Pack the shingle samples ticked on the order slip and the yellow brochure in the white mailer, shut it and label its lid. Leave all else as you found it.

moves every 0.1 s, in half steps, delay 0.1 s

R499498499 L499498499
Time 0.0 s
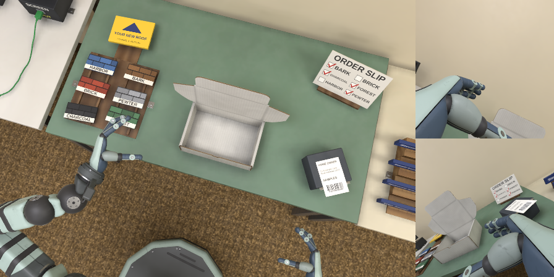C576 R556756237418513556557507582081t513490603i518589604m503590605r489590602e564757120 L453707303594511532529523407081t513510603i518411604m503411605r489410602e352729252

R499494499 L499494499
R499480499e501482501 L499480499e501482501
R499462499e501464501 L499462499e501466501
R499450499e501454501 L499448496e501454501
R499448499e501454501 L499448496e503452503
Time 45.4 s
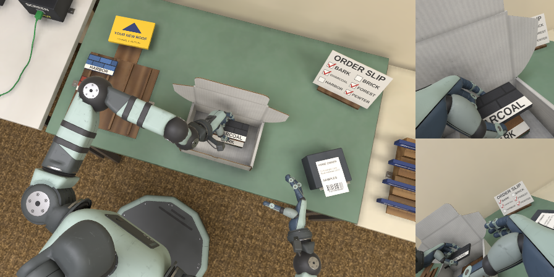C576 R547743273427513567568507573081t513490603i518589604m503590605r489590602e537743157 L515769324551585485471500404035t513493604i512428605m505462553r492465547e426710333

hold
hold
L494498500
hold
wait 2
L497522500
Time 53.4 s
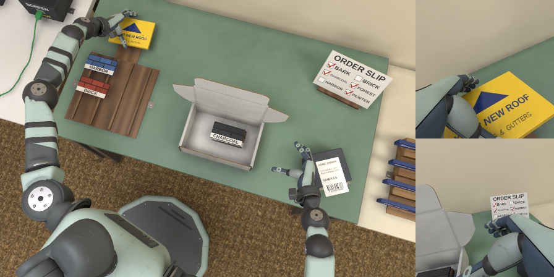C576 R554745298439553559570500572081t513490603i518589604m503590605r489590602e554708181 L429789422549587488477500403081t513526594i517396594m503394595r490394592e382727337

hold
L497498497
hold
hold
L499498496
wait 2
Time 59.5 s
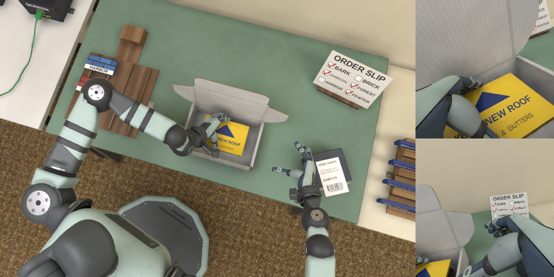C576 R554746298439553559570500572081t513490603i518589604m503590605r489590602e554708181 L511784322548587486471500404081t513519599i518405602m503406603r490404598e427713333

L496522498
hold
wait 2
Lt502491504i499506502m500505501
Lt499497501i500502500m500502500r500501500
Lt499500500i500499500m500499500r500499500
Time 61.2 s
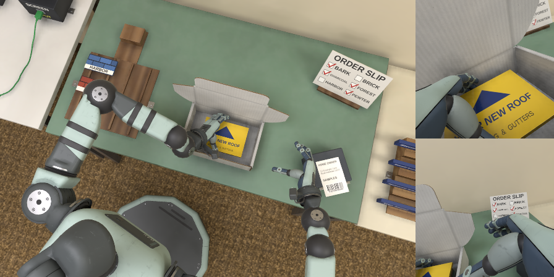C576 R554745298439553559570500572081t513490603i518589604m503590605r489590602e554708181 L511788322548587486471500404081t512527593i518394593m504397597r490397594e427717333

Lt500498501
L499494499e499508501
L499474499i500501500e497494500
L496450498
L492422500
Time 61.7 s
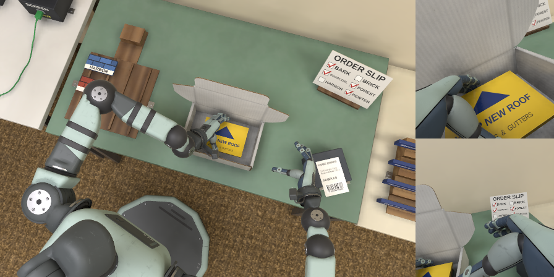C576 R554745298439553559570500572081t513490603i518589604m503590605r489590602e554708181 L511787322548587486471500404081t513524595i518397596m504397597r490397594e427717333

L483402499
L462402500
L445414502e450430499
L446438503e452444498
L457456501e462454494
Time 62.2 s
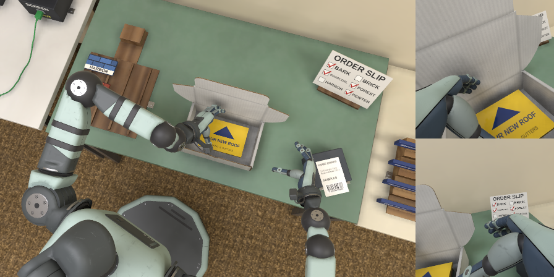C576 R554745298439553559570500572081t513490603i518589604m503590605r489590602e554708181 L504765323548586486471500404081t512523596i518398596m504397597r490397594e420701333

L476480500e479474495
L492492500
hold
hold
B500499501
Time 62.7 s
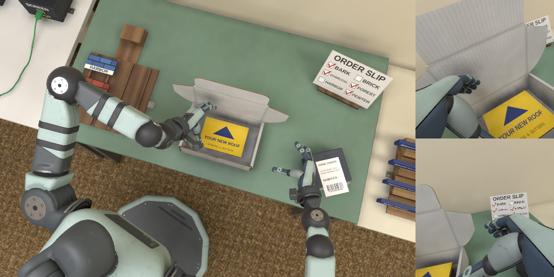C576 R554745298439553559570500572081t513490603i518589604m503590605r489590602e555708181 L499759323548587486471500404081t512523595i518398596m504397597r490397594e414694332

B497493506
B492482516
B487468529
B483456539
B480447546
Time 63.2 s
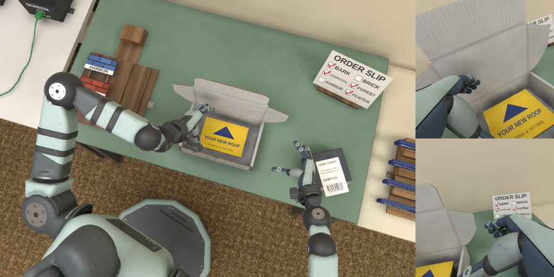C576 R554745298437553556567500575081t513490603i518589604m503590605r489590602e560708180 L497759321549586487475500403081t512523596i518398596m504397597r490397594e414694325

B477442551
B477441553
B479445550
B481451544
B484459537
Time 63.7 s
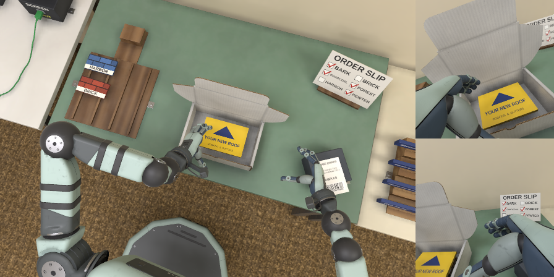C576 R559745292427552545552500585081t513490603i518589604m503590605r489590602e584708179 L499759305550587497493500400081t512523595i518398596m504397597r490397594e414694296

B488470527
B494484515
hold
hold
hold
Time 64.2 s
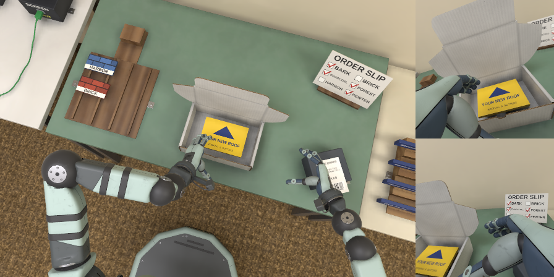C576 R560745291424553538545500589081t513490603i518589604m503590605r489590602e595707181 L500759299550587501501500400081t512523595i518398596m504397597r490397594e416694282

hold
hold
hold
hold
hold
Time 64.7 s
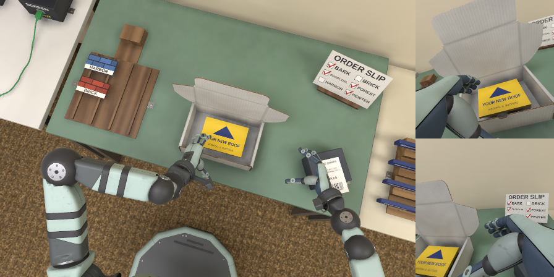C576 R560745291424553538545500589081t513490603i518589604m503590605r489590602e595708181 L499759299550587501501500400081t512523595i518398596m504397597r490397594e416694282

R499498517t500502501i500498501m500498500r500498500 L487486515500502494500t500499501i500501501m500502501r500503502
R504498537t500505501i500495501m500495500r500495500 L476472533500502492500t500495503i500504503m500506503r500507504
R504500561t500508501i500492501m500492500r500492500 L464458555499504487500t500492505i500508505m500509506r500510506
R502498577t500510500i500491500m500490500r500490500 L456450567499506482500t500490506i500510506m500511506r500511506
R503498586t500510500i500490500m500489500r500489500 L451444574500506479500t500492505i500511506m500511505r500511504
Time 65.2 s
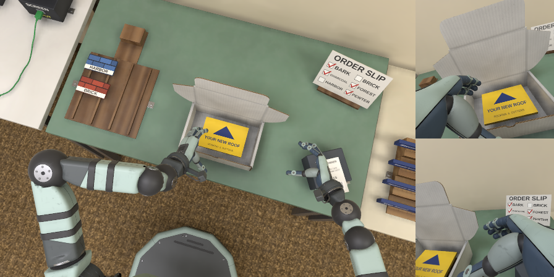C576 R561745299424553538545500589077t513495604i518583605m503585605r490585602e594703189 L496754305554584500500500400081t512520598i518402599m504402600r490403598e406696281

R505498591501502499500t500511500i500490500m500489500r500489500 L450442576500506479500t500494503i500511505m499511503r500511502
R508500585t500511500i500489500m500489500r500489500 L453440576501506480500t500494502i500512502m499510501r500511500
R507498578t500505500i500498500m500499500r500495500 L453442576501504480500t500492502i500510501m500510500r500511500
R506498563500502500500t501519498i500491499m500495499r500495500 L450448579500504479500t500491501i500508500m500510500r499511500
R504498543t500501500i500498500m500498500r500498500 L448458580500506479500t500493501i500508500m500511500r499511500
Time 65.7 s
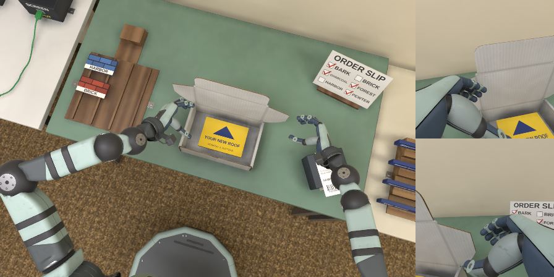C576 R562746321424553538545500589047t513510604i518569605m503570605r490569602e587700211 L484739326568573496495500400076t512508604i518420605m503419605r490421602e386701276

R500498521t500501500i500497500m500495500r500497500 L447484584500506479500t500493500i500510500m500511500r500507500e479538498
L448512583500506479500t500492500i500511500m500505500r500505500
Rr500499500 L451540577500504479500t500490500i500505500m500505500r500504500
Rt500499500 L459552568499504482500t500489500i500504500m500504500
L468550551499502487500t500498500m500502500
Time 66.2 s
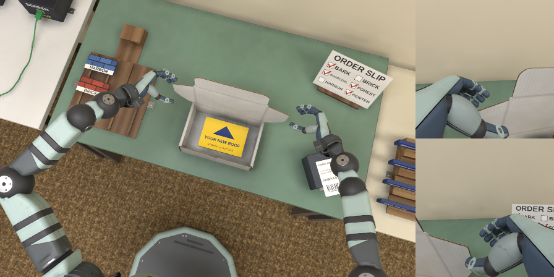C576 R562746328424553538545500589040t513514604i518566605m503566605r490566602e585701217 L472738348580559491490499401051t512495605i518433605m503431605r489432602e381710276

L480534535500502492500t501493500i500506500m500503500
L488516516t500499500i500501500m500501500
L496504504500500497500
L500498497t500499500
hold
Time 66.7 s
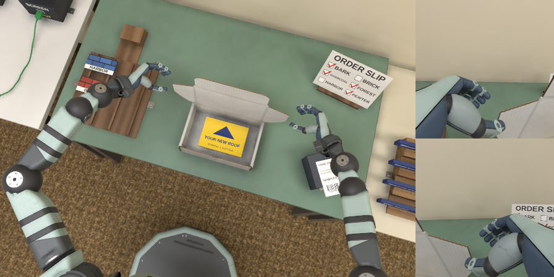C576 R562746328424553539545500589040t513513604i518566605m503566605r490566602e585701217 L467746356584553490488500401041t512489605i518436605m503435605r489434602e383715277

Li500499500
Lt500499500
L503498497
hold
hold
hold
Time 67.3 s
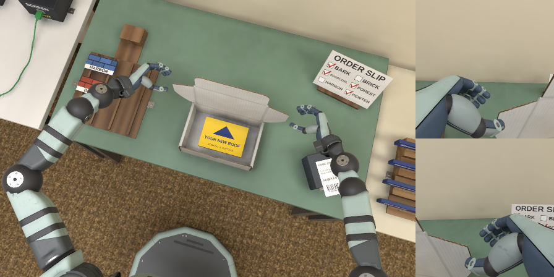C576 R563746328424553539545500589040t513513604i518566605m503566605r490566602e585701217 L468746356584553490488500401040t513487605i518434605m503435605r489434602e383716277

Le507510505
Le504522504
Le503528506
Le510530505
Le510530505
Le511532506
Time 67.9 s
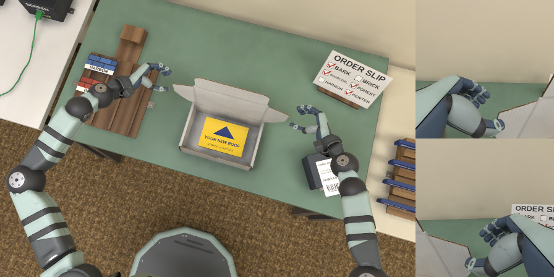C576 R562746328424553538545500589040t513513604i518566605m503566605r490566602e585701217 L468746356584553490488500401040t513487605i518434605m503435605r489434602e383720278

Le512530508
Le514530506
Le514530503
R492502500t500503500i500497500m500497500r500496500 L507504496t500496500i500504500m500503500r500503500
R477508505t500505500i500495500m500495500r500495500 L520512492t500495500i500505500m500505500r500505500e515520505
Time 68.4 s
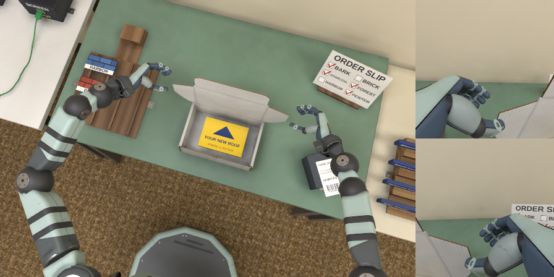C576 R563746328424553539545500589040t513513604i518566605m503566605r490566602e585701217 L468746356584553490488500401040t513487605i518434605m503435605r489434602e385728278

R464516511i500495500r500495500 L530518489t500495500i500505500r500505500
R458520514t500504500i500495500m500495500r500495500 L535522487t500495500i500505500m500505500r500505500
R457520512t500504500i500495500m500495500r500495500 L537522487t500496500i500505500m500505500r500505500
R461516511t500504500i500495500m500495500r500495500 L533520489t500495500i500505500m500505500r500505500
R471512507t500504500i500495500m500495500r500495500 L523512490t500495500i500505500m500505500r500505500
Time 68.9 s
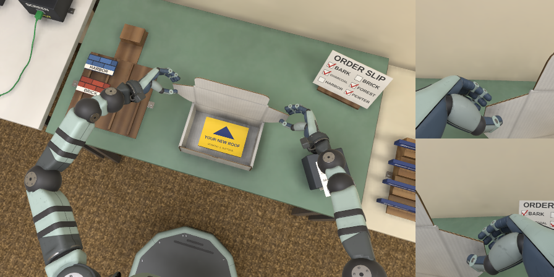C576 R554750331424553538545500589028t513519604i518559605m503559605r490559602e583702221 L475751354584553490488499401027t513481605i518442605m503442605r489441602e388733279

R486504502t500504500i500495500m500495500r500495500 L510506493t500495500i500505500m500505500r500505500
Rt500504500i500495500m500495500r500495500 L502500496t500495500i500505500m500505500r500505500
Rt500504500i500495500m500495500r500494500 L499498496t500495500i500506500m500505500r500505500
R497498494499504499500t500504500i500495500m500495500r500494500 L497498494500496500500t500495500i500506500m500505500r500505500
R496498490499510499500t500504500i500494500m500495500r500494500 L498498491500490500500t500495500i500506500m500505500r500505500
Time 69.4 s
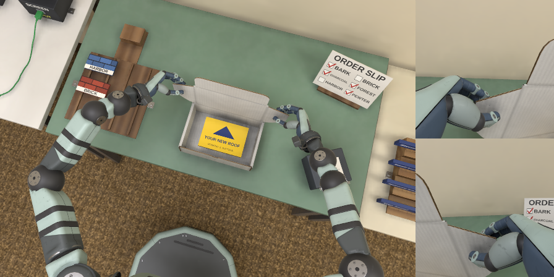C576 R550752332424553539545500589015t513524604i518551605m503551605r490551602e581703223 L478753353584553490488500401012t513474605i518449606m503449605r489448602e389734280

R494498484501518499500t499505500i500494500m500495500r500494500 L496498484500482500500t500495500i500506500m500505500r500505500
R490498480501524499500t499505500i500494500m500495500r500495500 L498498477500476500500t500494500i500505500m500505500r500505500
R486498475500528500500t500505500i500495500m500495500r500499499 L501500472500472500500t500498499m500501500r500501500
R481498474500532500500t500503499i500497499m500500499r500497499e503490492 L504500466500468500500t500493497i500504498m500501499r501503499e492518491
R476500473500534500500t501508497i500496498m500499499r501496498 L507502464500464500500t502488495i499506497m500502498r501504498
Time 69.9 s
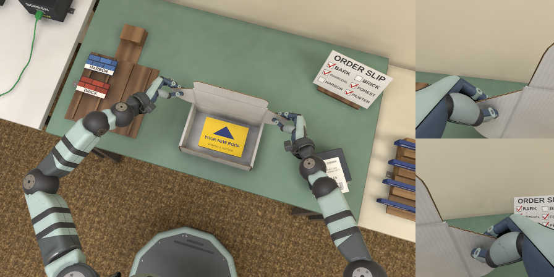C576 R549752329432553551560500580002t512529605i518543606m503544606r489546603e582699220 L478753350585553504505500400001t512469605i518457606m503455606r489453603e385735277

R471500475500536500500t502513495i499494497m500497498 L513502464500464500500t503485494i499506496m500504497
R467500479500536500500m500496498r501494497 L519502464500464500500i499505497
R463500483500536500500t503512496i499493497m500495498 L524504464500464500500t503487495
R458500487500534500500t503510496i500491496 L530504467499466499500t503489496i500508496
R455500492500534500500t503510497r500498499 L534506469497468500500i500510496e577518527
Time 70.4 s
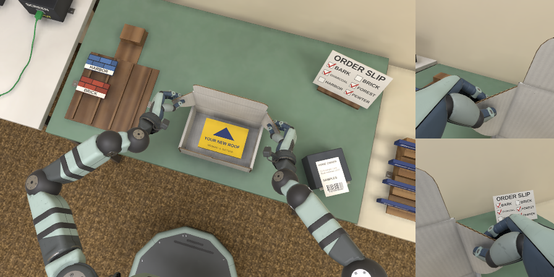C576 R544752324452553570582500557000t512533603i517544605m503545605r489545602e579695222 L479753342579553532538500407000t512466603i517455605m503454604r489454602e387738278

R453500497500532500500i499490496 L538506471497468500500e599530528
R450500499500530500500 L539508475499470501500i499510496m501502500e618544522
R450502499500526503500 L549504471500478500500e632586499
R448506499500520503500t500511496 L547510471500482500500t499488496e622616467
R448508499500514503500e426504546 L538516471496486498500e592592459
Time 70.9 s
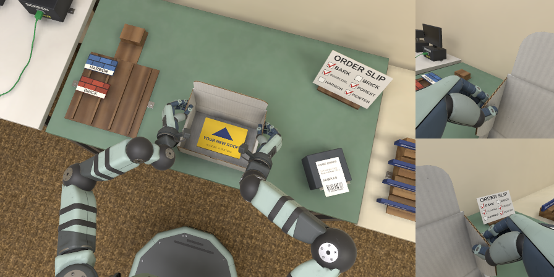C576 R537752322475553581595498530001t515535603i516550607m502547606r489542601e562693238 L485753337566552554563501422003t516466603i517450607m503452606r490456601e411749282

R448512496500506503500e436500534 L534520466494494500500e551550472
R452516495e451496521 L533520467
R457522488500494506500e464492511 L524526467497508500500
R461528484e469490507 L518532467e485516489
R464534481e469492507 L513536467e472512490
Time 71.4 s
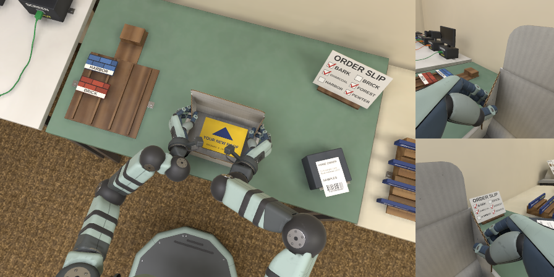C576 R532754319485553583598497519007t515537602i516559608m502555609r489544601e548691245 L488755331559552562572502430009t515465603i517441608m504445608r490456601e424765273

R465538483e469494507 L511538468e469510493
R470540485e467496508 L511540471
R475540482e469498507 L508540473
R482540481e471498504 L501538477e459496500
R492538483e476498503 L495536483e447488505
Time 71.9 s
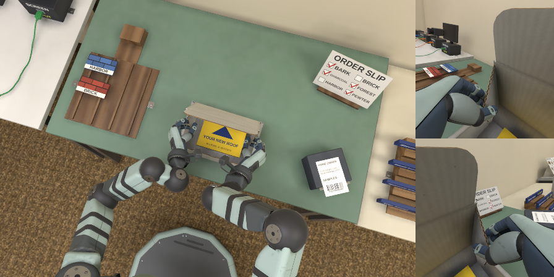C576 R528761313485553583598497520008t515536603i516560608m502553608r489543601e538689248 L486763325559552562571502430009t515465604i517441608m504448608r490456601e418768271

R502536482e481498503 L486534488e444480507
R509534483t499508497m502491496e487498501 L482530492t500489496m500506497e446478506
R513526485i500480495e494498500 L480522496e456480505
R513518488i500483495m501494497e501498499 L485514498t501488495i500517495e469486501
Rt500510496i500485495 L493508498e484492501
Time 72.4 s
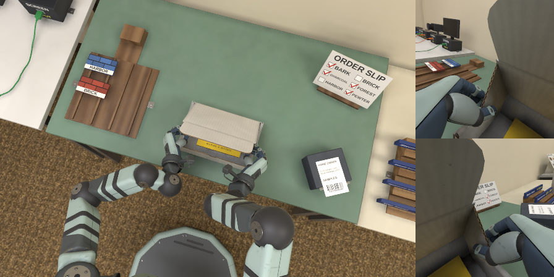C576 R531768309483553583598498522002t514535603i517552608m503548607r489543601e532688248 L481770323561552560570501429002t514464603i517448607m504452606r490456601e405765272

hold
Lt502489496m500504499
hold
Rt501510496m500495498 Lt501493497i498509497m500502499
Lt500498499i499502499m500500499
Lt499500500i500499500m500499500
Lt500501500r500499500
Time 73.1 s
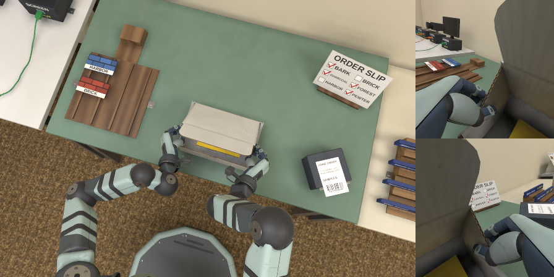C576 R532769308482553583597499522002t515535603i518551607m503547606r489543601e532688248 L480771323561552559569500428002t514465603i519448607m503452606r490456601e403764272

Lt500501500i501500500m500499500r500498500
Lt500501500m500499500
Rt502511496m500496499 Lt500504500i500497499m500496500r500496500
Lt499510501i499493498m500493500r500491500
Lt499513501i498491497m500491500r500488501
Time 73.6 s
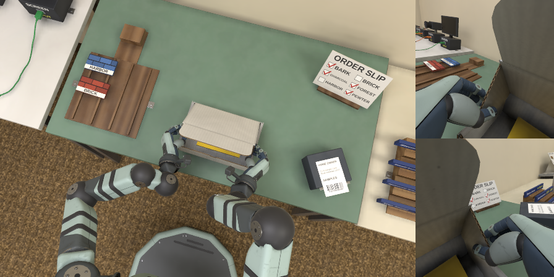C576 R532769308482553583597499522002t515535603i518551607m503547606r489543601e532688248 L480771323562553558569500427006t514466603i520446607m503450606r490455601e403764272

Lt499515501i498490497m500490500r500490501
Lt500514500i498491498m500489499r500489501
Lt500513500i499492500m500489499r500488500
Lt500513500i500493501m500489500r500487500
Lt500512500i500492501m500489500r500486500
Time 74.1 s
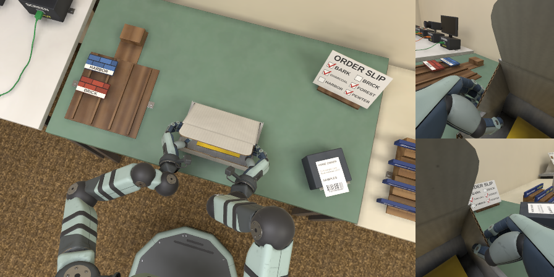C576 R532769308482553583597499522001t516535603i518550607m503547606r489543601e532688248 L481771323562553558568500427041t513486604i517432604m503434605r490437602e403764272

Lt500512500i500491501m500489500r500487500
Lt500512500i500489501m500488500r500487500
Rt501512495i499487496m501498499 Lt500510500i500491500m500490500r500490500
Lm500494500
hold
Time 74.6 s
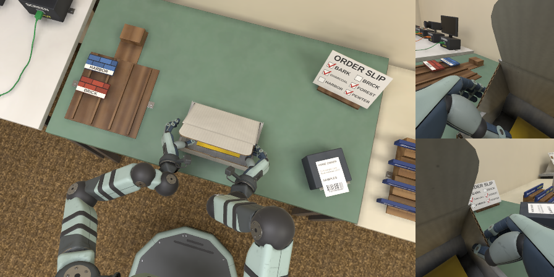C576 R532769308482553583597499522001t516535603i518550607m503547606r489543601e532688248 L481771323562553558568500427076t513505605i517416606m503417605r490417603e403764272

Li500499500
hold
hold
L500490497500514500500
L497482497499530501500
L490476501496536501500e437426520
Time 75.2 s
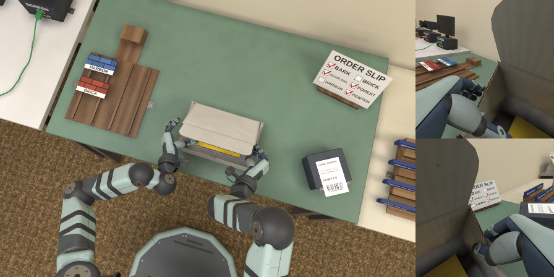C576 R532769308482553583597499522001t516535603i518551607m504548606r489543601e532688248 L481770323566553554563500423080t513507604i517415605m503415605r490415603e402763272

L486472502490534501500e444432513
L483462496483532499500e456442508
L481452488479530498500e463438507
L477444469476526495500e457420507
L474436454475524493500e448408499
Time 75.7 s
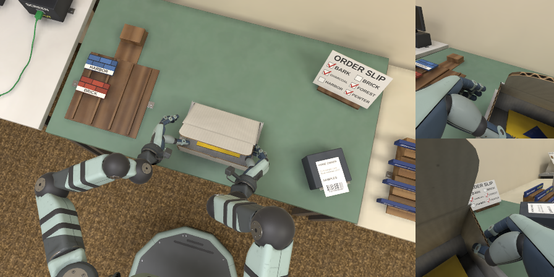C576 R532769308482553583597499522001t516535603i518551607m504548606r489543601e532688248 L477761321578557526539488408080t513507604i517415605m503414605r490415602e388746276

L467428446476524492500e436406480
L461424449481524491500e429414462
L461418460489528491500e430430450
Re506504500 L467416476496530493500e443448452
L498422510500532497500
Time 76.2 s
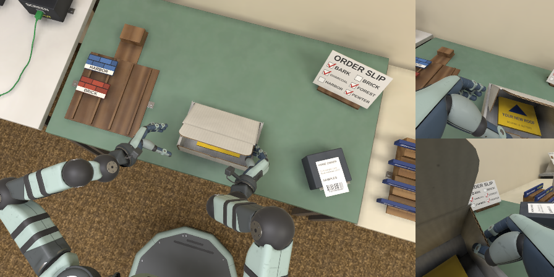C576 R532769308482553583597499522001t516536603i518551607m504548606r489543601e532688248 L468742309585553499516472405080t513507604i517415605m503414605r490415602e372724270

L534436543500534503500
L570460555500532508500
R501504499 L590478553498530513500
L599498540498528515500
L599510528499524517500
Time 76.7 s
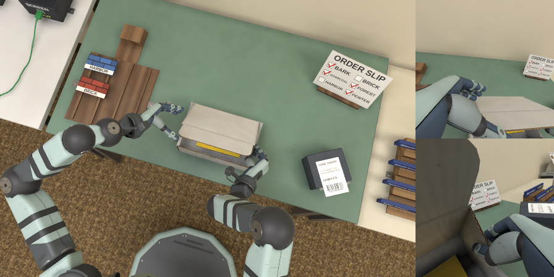C576 R532769308481553583597499522001t516535603i518550607m504548606r489543601e533688248 L478731318579557477493471405080t513507604i517415605m503414605r490415602e382715277

L598522518499522517500
L594528511499522520500
L586528505499524523500
L571524500500520524500
L541514500501512516500
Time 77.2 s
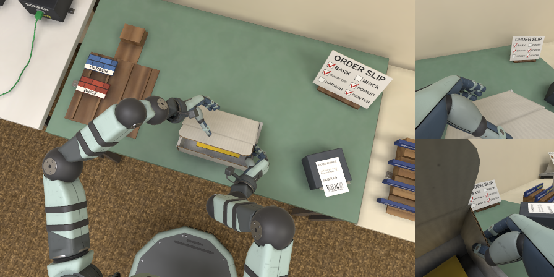C576 R532769308481553583597499523001t516535603i517550607m504548606r489543601e532688248 L504737323559570459476466409080t513507604i517415605m503414605r490415602e411707286

hold
L499500499
hold
L499500496
L495506483509496498500
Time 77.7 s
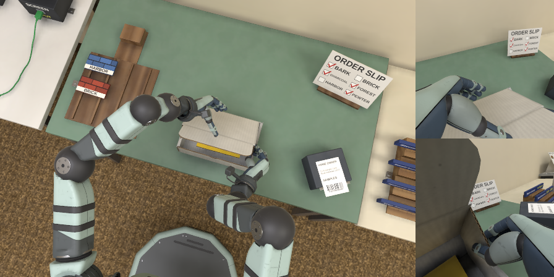C576 R532769308481553583597499523001t516535603i517550607m504547606r489543601e532688248 L507739323554573457475466410080t513507604i517415605m503414605r490415602e419704286

L489514470517494495500
L486514467522494494500
L491512473522498494500
L495514477519500497500
L495518480516500496500
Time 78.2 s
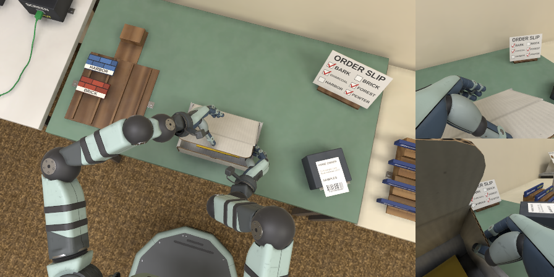C576 R532770308481553583597499523001t516535603i517550607m504548606r489543601e532688248 L505742317558575469476480405080t513507604i517415605m503414605r490415602e409709286

L497522481514500495500
L496528484513500496500t498499500
L496532487511500498500
Rt502513494 L499534490510500499500t495497501
L502534496507500499500
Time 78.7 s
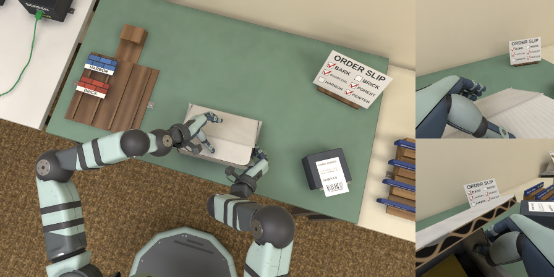C576 R532770308481554582597500523001t515535603i517550607m504548606r489543601e532689248 L504747314561576478476492403081t517510604i517415605m503414605r490415602e403714285

L501534501506500500500t493495501
Rt503512495 L501532504507500499500t493494502
L501528504510500499500t492492502
L500524506510500499500t492490502
L500518506510500499500
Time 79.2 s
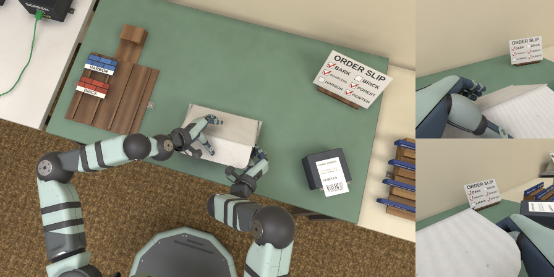C576 R532770308481553582597500523001t515535603i517550607m504548606r489543601e532689248 L504754314562576482476497403081t515512603i517415605m503414605r490415602e401719285

L500512506507500499500t492489502
L498508504
Lt493490502
Lt493490502
Lt493490502
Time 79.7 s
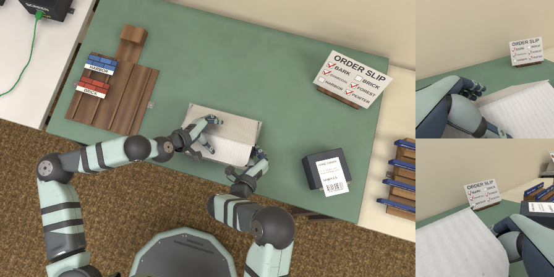C576 R531770308481553582597500523001t516535603i517550607m504547606r489543601e532688248 L504756315563576485476501403081t513508604i517415605m503414605r490415602e400721285

hold
Rt501510496i500489497
Rt500504499i500496499m500499500
Rt500499500i499500500m500501500
Ri499501500r500501500
Rm500501500r500502500 Lt495492501
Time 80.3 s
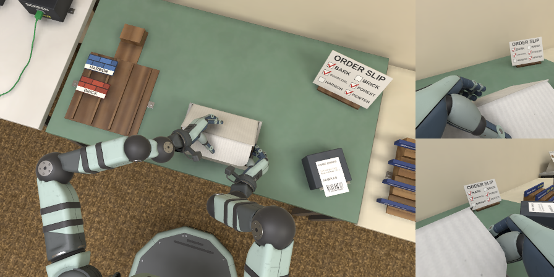C576 R531770308481553582597499523004t516533603i517551608m504548607r489543601e533688248 L504756315563576485476501403079t511506604i517415605m503414605r490415602e400721285

Rt500500499i500501500m500502500
Rt500498500i500502500m500503500r500503500 Lt496493501
Rt499493500i500506499m500507499r500508500
Rt497487501i500510499m500509499r500509500 Lt497494501
Rt497484501i501509498m500510499r500513501
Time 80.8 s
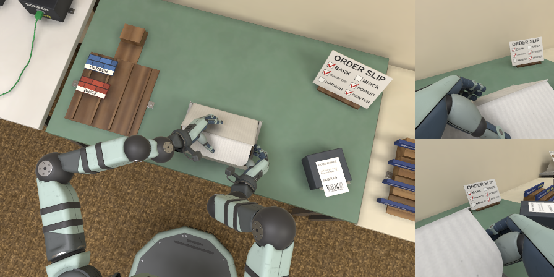C576 R532770308481553582597500523012t516529603i517554607m504553606r489549601e533688248 L504756315563576485476502403078t511505605i517415605m503414605r490415602e400721285

Rt498485501i501509499m500510500r500514501
Ri501506499m500508500r500512501 Lt498495501
Rt499496500
Rt499498500 Lt498496501
Lt498496501
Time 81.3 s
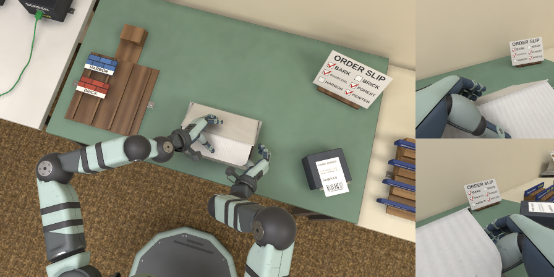C576 R532770308481553582597500523041t513512604i518566605m503565605r489566602e533688248 L504756315563576485476502403079t511506605i517415605m503414605r490415602e400721285

hold
Lt499496501
hold
Lt499497501
R500500497
R497498481t500501500e482496501
R496498463e460490498
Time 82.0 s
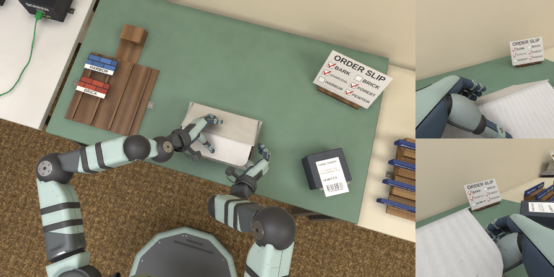C576 R531770308481553582597500523041t512512604i518566605m503566605r489566602e533688248 L504756315563576485476502403079t513506604i517415605m503414605r490415602e400721285

R522494453e485482492
R557490456500498500500e536478483
R570490476497490500500e575466466
R561492498493480495500e590456450
R543488515492474494500e586454440 L503502500
